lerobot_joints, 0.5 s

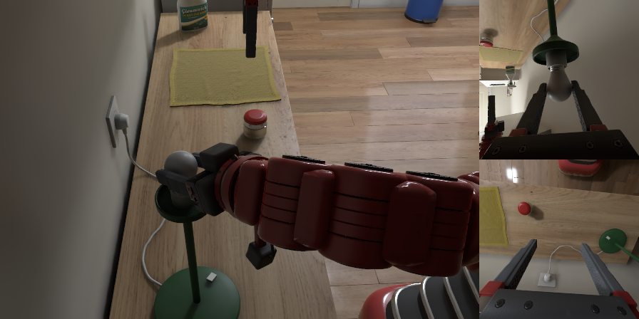R joints 50 36 -32 5 16 -38 19, 653 -169 370, 0 0 -100, 0 100 0, 80. L joints 43 20 -15 14 42 -31 -60, 764 166 363, 52 -71 -48, 81 58 2, 43. Torso joints 800. Camera 710 606 785, -4 -73 -68, -100 5 0
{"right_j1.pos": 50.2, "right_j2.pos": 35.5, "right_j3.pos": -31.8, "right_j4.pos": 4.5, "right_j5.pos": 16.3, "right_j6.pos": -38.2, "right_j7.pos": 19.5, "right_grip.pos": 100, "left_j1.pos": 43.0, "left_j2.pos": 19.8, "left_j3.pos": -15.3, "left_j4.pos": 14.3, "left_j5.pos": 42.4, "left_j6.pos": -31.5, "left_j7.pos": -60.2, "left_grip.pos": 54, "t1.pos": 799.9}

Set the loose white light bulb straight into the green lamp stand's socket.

{"right_j1.pos": 49.7, "right_j2.pos": 35.6, "right_j3.pos": -31.5, "right_j4.pos": 4.5, "right_j5.pos": 16.4, "right_j6.pos": -38.2, "right_j7.pos": 19.4, "right_grip.pos": 100, "left_j1.pos": 42.8, "left_j2.pos": 25.9, "left_j3.pos": -12.8, "left_j4.pos": 5.8, "left_j5.pos": 54.0, "left_j6.pos": -30.0, "left_j7.pos": -77.5, "left_grip.pos": 42, "t1.pos": 799.2}
